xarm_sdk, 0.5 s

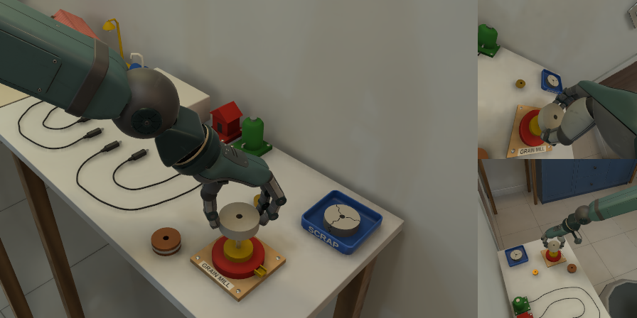R 640 1 97, 0 0 -100, 100 -2 0, 51, tips 15 13 124, 24 78 125, 6 79 125. Base. Camera 510 -467 577, 21 76 -61, 97 -25 2
arm.set_servo_cartesian([640.1, 1.3, 96.8, -179.8, 0.1, 88.8])
arm.set_gripper_position(450)
arm.move_thumb(15.4, 13.1, 124.5)
arm.move_index(24.3, 78.4, 125.4)
arm.move_middle(6.4, 79.4, 125.5)
base.move(0.0, 0.0, 0.0)

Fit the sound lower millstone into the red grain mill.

arm.set_servo_cartesian([640.4, 1.4, 55.5, -179.8, 0.1, 88.9])
arm.set_gripper_position(313)
arm.move_thumb(16.9, 34.2, 121.0)
arm.move_index(22.4, 68.8, 123.8)
arm.move_middle(6.3, 67.8, 122.5)
base.move(-0.2, 0.0, 0.0)
